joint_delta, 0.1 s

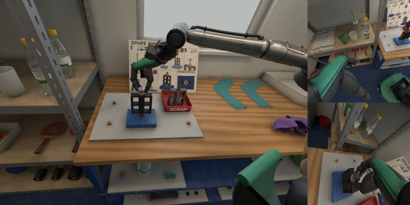R joints 130 67 -114 112 95 -55 16, 518 -210 1028, -1 1 -100, 87 50 -1, 20, tips 14 29 124, 23 65 125, 6 63 125, -9 40 58, -21 39 53. L joints 92 71 -34 96 103 -115 32, 401 346 1208, -31 -29 -91, -95 13 29, 96, tips 15 12 123, 21 -106 124, 4 -106 125, -13 -107 122, -28 -104 102. Torso joints 228. Base. Head -28 32. Camera 142 -42 1291, 67 -40 -63, -47 -88 7

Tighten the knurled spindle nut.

R544466463561329416878485t501510497i499494499m500493497r499501498l500501499 L502499500500500499501500 B500500500
